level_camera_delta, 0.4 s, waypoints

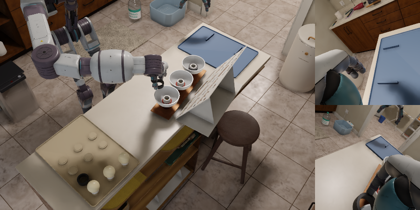R 5 1111 1052, -1 100 1, 41 0 91, 28, tips 21 25 153, 22 91 155, 8 56 79. L 224 1072 1639, 0 100 0, -99 0 14, 119, tips 22 22 148, 30 -138 149, 6 -138 150. Camera 1267, 0 78 63, 100 0 0

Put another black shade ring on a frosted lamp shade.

R600495560499467500485t500509499i501492499m500500500 L500500500500500500500t500500500
